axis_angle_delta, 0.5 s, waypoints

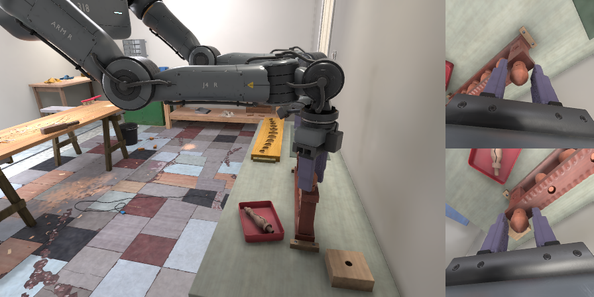R 630 -151 847, 0 -1 -100, 51 86 -1, 40. L 631 160 845, 0 0 -100, 77 63 0, 40. Base. Camera 570 -662 1123, -23 90 -38, 97 24 -3

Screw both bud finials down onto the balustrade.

right position: 0.0 0.0 0.0; rotation: 0.01 0.00 1.00 60.0
left position: 0.0 -0.1 0.1; rotation: 0.01 0.00 1.00 60.0
base: 0.0 0.0 0.0
